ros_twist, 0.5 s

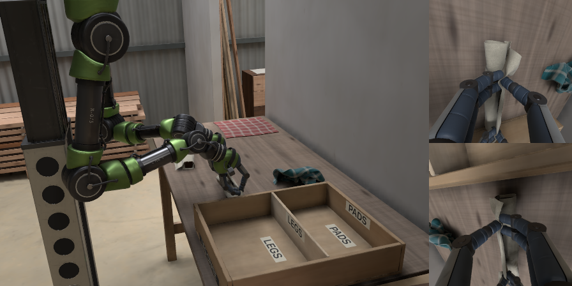R 458 -151 73, 34 0 -94, -94 2 -34, 0, tips 0 -8 143, 12 6 145, -12 7 145. L 456 7 74, 34 0 -94, 94 0 34, 0, tips 0 9 146, 12 -3 147, -12 -4 147. Base. Camera 96 -1283 685, 23 91 -35, 96 -26 -4

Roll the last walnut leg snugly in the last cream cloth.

right_twist: {linear: {x: -0.033, y: -0.003, z: -0.021}, angular: {x: -0.01, y: -0.26, z: -0.01}}
right_gripper: {position: 0.000}
right_thumb: {thumb_x: 0.000, thumb_y: 0.000, thumb_z: 0.000}
right_index: {index_x: 0.000, index_y: 0.000, index_z: 0.000}
right_middle: {middle_x: 0.000, middle_y: 0.000, middle_z: 0.000}
left_twist: {linear: {x: -0.034, y: 0.003, z: -0.023}, angular: {x: 0.01, y: -0.26, z: 0.00}}
left_gripper: {position: 0.000}
left_thumb: {thumb_x: 0.000, thumb_y: 0.000, thumb_z: 0.000}
left_index: {index_x: 0.000, index_y: 0.000, index_z: 0.000}
left_middle: {middle_x: 0.000, middle_y: 0.000, middle_z: 0.000}
cmd_vel: {linear: {x: 0.000, y: 0.000}, angular: {z: 0.000}}
